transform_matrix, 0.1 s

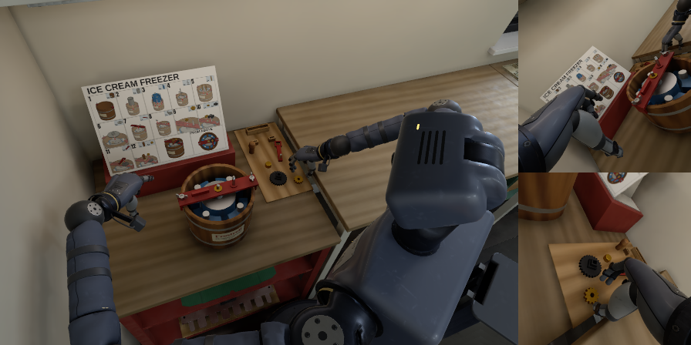R 451 -364 67, 1 1 -100, 98 19 1, 43, tips 14 18 124, 24 75 125, 6 76 125, -10 40 66, -22 39 60. L 633 178 297, 15 -30 -94, -41 85 -34, 68, tips 15 10 123, 15 -103 124, 6 -43 75, -10 -41 66, -22 -40 59. Base. Camera 101 396 1063, 36 -51 -78, -76 -64 6
right matrix: -0.187 0.982 0.014 0.451 0.982 0.186 0.006 -0.364 0.003 0.015 -1.000 0.067; gripper: 0.043; thumb: 0.014 0.018 0.124; index: 0.024 0.075 0.125; middle: 0.006 0.076 0.125; ring: -0.010 0.040 0.066; little: -0.022 0.039 0.060
left matrix: -0.900 -0.411 0.148 0.633 -0.437 0.847 -0.304 0.178 0.000 -0.338 -0.941 0.297; gripper: 0.068; thumb: 0.015 0.010 0.123; index: 0.015 -0.103 0.124; middle: 0.006 -0.043 0.075; ring: -0.010 -0.041 0.066; little: -0.022 -0.040 0.059
base: 0.000 0.000 0.000

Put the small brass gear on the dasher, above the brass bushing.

right matrix: -0.187 0.982 0.022 0.452 0.982 0.186 0.009 -0.363 0.005 0.023 -1.000 0.042; thumb: 0.015 0.018 0.124; middle: 0.006 0.075 0.125; ring: -0.010 0.040 0.065; little: -0.021 0.040 0.059
left thumb: 0.015 0.009 0.124
